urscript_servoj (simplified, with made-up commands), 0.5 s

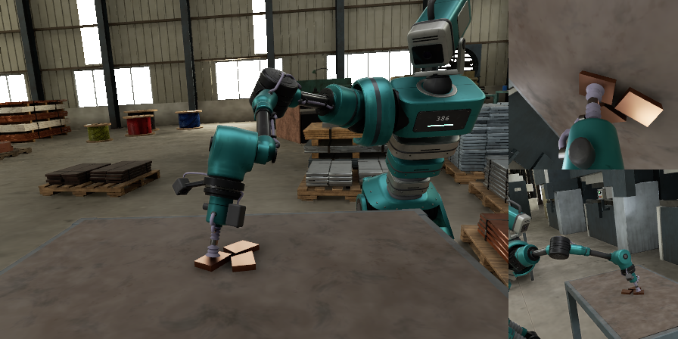R joints -27 120 29 72 101 -50 -66, 532 -581 864, 28 -22 -93, -90 27 -34, 40. Torso joints 353. Camera 1122 -508 1127, -98 1 -20, 2 100 -5
servoj([-0.4757, 2.0892, 0.5058, 1.2560, 1.7648, -0.8746, -1.1531])
rq_move(0)
set_torso([0.353])

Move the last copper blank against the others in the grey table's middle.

servoj([-0.1208, 1.9884, 0.4140, 1.5016, 1.6495, -1.0938, -1.0371])
